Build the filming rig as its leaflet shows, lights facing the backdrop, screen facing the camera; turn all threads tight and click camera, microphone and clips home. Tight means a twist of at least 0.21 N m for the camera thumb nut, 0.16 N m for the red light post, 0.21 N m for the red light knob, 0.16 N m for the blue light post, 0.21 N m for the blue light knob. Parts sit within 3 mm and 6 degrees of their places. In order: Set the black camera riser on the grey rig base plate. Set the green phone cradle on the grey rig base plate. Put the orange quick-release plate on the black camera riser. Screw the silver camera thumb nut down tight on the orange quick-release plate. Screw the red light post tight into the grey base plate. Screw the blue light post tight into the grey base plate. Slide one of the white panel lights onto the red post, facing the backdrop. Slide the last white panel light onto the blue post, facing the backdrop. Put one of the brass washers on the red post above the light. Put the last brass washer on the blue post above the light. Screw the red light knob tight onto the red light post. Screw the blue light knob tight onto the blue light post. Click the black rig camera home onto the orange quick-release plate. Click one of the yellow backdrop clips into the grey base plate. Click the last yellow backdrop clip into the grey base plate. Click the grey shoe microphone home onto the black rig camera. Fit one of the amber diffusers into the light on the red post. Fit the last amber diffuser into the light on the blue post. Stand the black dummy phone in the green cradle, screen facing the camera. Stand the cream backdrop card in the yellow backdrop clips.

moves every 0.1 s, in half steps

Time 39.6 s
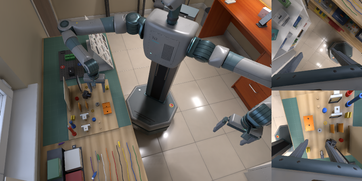C557 R446760415500600501400500499078e399685485 L630713321500600500412500548128e696664372

R585550393500458500500
R576568407498464500500
R561580426498472500500
R538578453498482500500
R520566476e518534469
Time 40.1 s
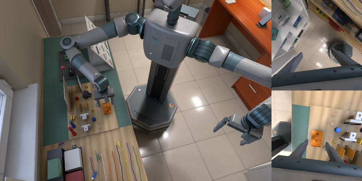C557 R461776395500600501403500474078e406696459 L631713321500600500412500548128e696664372

R506542493
hold
hold
R500500502
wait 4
R497498505
